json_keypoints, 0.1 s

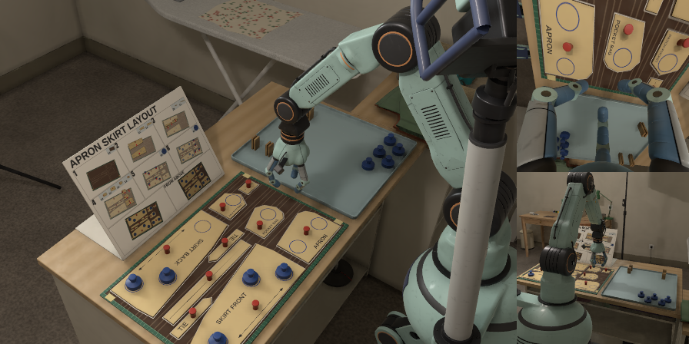R 436 4 124, -1 1 -100, 96 -28 -1, 50, tips 0 -33 147, 29 17 146, -29 17 147. Base. Camera -141 919 1126, 45 -60 -67, -80 -60 0
{"arm": {"points": [436.6, 3.3, 243.5, 402.3, 13.9, 123.8, 469.7, -5.6, 123.3], "thumb": [0.0, -32.9, 146.5], "index": [28.6, 16.7, 146.4], "middle": [-28.7, 16.7, 146.7]}, "base": [0.0, 0.0, 0.000]}

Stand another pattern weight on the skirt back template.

{"arm": {"points": [421.0, -54.8, 242.0, 387.5, -39.5, 122.4, 451.8, -69.4, 121.5], "thumb": [0.0, -33.4, 146.4], "index": [28.6, 16.8, 146.5], "middle": [-28.8, 17.0, 146.7]}, "base": [0.0, 0.2, 0.000]}
